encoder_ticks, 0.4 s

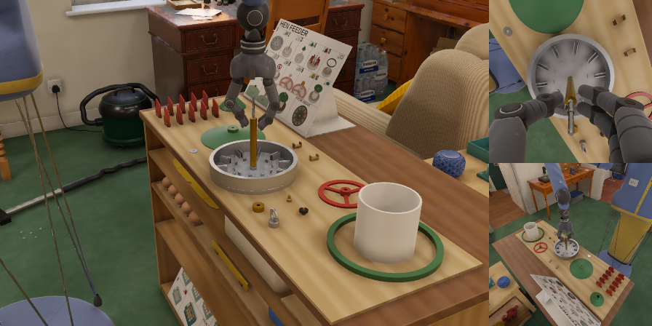R joints 110 44 -130 120 -61 0 -169, 641 -269 162, 0 0 -100, 87 -50 0, 21, tips 0 -23 176, 15 21 178, -15 21 178. Torso joints 786. Base. Camera 66 -1439 706, 38 81 -46, 90 -43 -1
3295,2547,573,3410,1353,2043,122,21,0,-23,176,15,21,178,-15,21,178,786,0,0,2048

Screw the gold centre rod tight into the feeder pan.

3294,2547,575,3409,1352,2045,133,14,0,-18,176,15,17,178,-15,17,178,786,0,0,2048
